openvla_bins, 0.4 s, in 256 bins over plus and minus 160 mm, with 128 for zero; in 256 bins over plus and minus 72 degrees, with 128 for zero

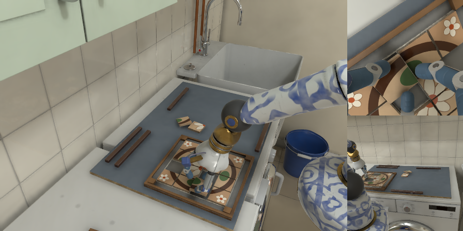R 67 180 803, -31 71 63, -1 -66 75, 39, tips 0 -29 147, 19 11 145, -25 18 147. Base. Camera 651, 2 -83 -55

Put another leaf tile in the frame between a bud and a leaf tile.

129 132 131 129 129 128 43 128 128 128 128 128 128 128 128 128 128 128 128
